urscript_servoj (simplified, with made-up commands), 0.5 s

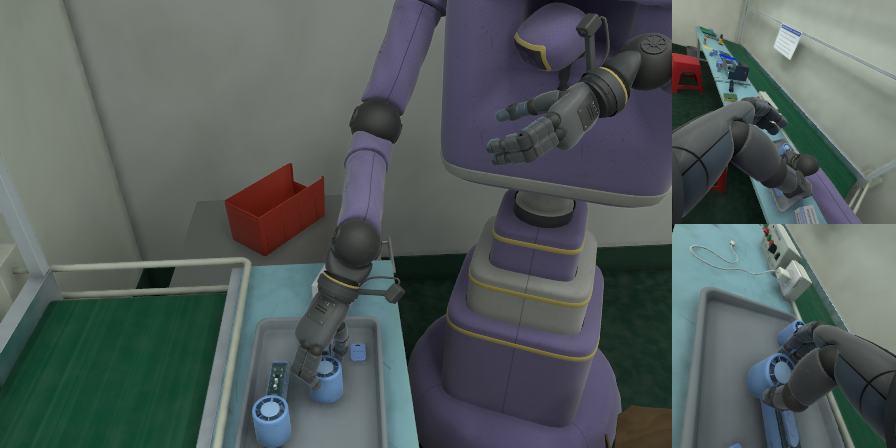R joints 38 12 -28 58 -2 -56 45, 618 -255 59, 0 -1 -100, 94 -33 1, 45, tips 17 10 106, 26 71 107, 7 71 107. L joints 82 30 -88 125 -160 55 -34, 449 -56 409, 7 -90 -43, -99 -12 9, 75, tips 17 5 105, 26 -86 107, 7 -86 107. Torso joints 373. Camera 1163 26 761, -74 -34 -58, -39 92 -4
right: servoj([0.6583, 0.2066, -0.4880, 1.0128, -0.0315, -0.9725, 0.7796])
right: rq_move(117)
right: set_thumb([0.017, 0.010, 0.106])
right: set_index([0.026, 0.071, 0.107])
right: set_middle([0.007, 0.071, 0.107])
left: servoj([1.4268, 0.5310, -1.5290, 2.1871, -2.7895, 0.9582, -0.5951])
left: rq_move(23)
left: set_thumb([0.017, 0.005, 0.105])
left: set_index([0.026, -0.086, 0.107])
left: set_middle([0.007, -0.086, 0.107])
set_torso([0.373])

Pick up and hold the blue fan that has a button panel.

right: servoj([0.6659, 0.2396, -0.4389, 1.2509, 0.0479, -1.2458, 0.7469])
right: rq_move(164)
right: set_thumb([0.019, 0.040, 0.099])
right: set_index([0.026, 0.050, 0.102])
right: set_middle([0.007, 0.059, 0.105])
left: servoj([1.3400, 0.5437, -1.4792, 2.1965, -2.8564, 0.9301, -0.5853])
left: rq_move(25)
left: set_index([0.026, -0.085, 0.107])
left: set_middle([0.007, -0.085, 0.107])
